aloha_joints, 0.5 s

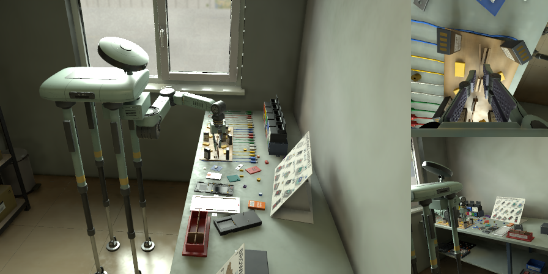R joints -87 98 85 120 81 90 47, 597 186 839, 0 0 -100, -99 -17 0, 15. Torso joints 608. Base. Camera 639 -1603 1809, -6 89 -46, 100 6 0
[-1.525, 1.706, 1.490, 2.098, 1.410, 1.575, 0.822, 0.12, 0.608, 0.000, 0.000, 0.000]

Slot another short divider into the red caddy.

[-1.526, 1.707, 1.489, 2.099, 1.410, 1.575, 0.822, 0.00, 0.608, 0.000, 0.000, 0.000]
